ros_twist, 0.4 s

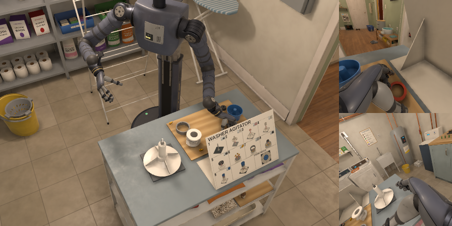R 503 -35 290, -12 88 -47, 99 13 0, 96, tips 15 -12 123, 21 106 124, 4 106 125, -13 107 122, -28 104 102. L 300 584 40, 50 40 -76, 62 -78 0, 61, tips 15 3 125, 15 -102 125, 6 -44 74, -10 -40 66, -22 -39 59. Base. Camera 1506 731 1455, -62 -28 -73, -43 90 2

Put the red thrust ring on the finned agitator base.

right_twist: {linear: {x: 0.000, y: 0.000, z: 0.000}, angular: {x: 0.00, y: 0.00, z: 0.00}}
right_gripper: {position: 0.096}
right_thumb: {thumb_x: 0.000, thumb_y: 0.000, thumb_z: 0.000}
right_index: {index_x: 0.000, index_y: 0.000, index_z: 0.000}
right_middle: {middle_x: 0.000, middle_y: 0.000, middle_z: 0.000}
right_ring: {ring_x: 0.000, ring_y: 0.000, ring_z: 0.000}
right_little: {little_x: 0.000, little_y: 0.000, little_z: 0.000}
left_twist: {linear: {x: 0.003, y: 0.003, z: -0.038}, angular: {x: 0.00, y: 0.00, z: 0.00}}
left_gripper: {position: 0.050}
left_thumb: {thumb_x: 0.001, thumb_y: -0.018, thumb_z: -0.001}
left_index: {index_x: 0.000, index_y: 0.009, index_z: 0.001}
left_middle: {middle_x: 0.000, middle_y: 0.000, middle_z: 0.000}
left_ring: {ring_x: 0.000, ring_y: 0.000, ring_z: 0.000}
left_little: {little_x: 0.000, little_y: 0.000, little_z: 0.000}
cmd_vel: {linear: {x: 0.000, y: 0.000}, angular: {z: 0.000}}
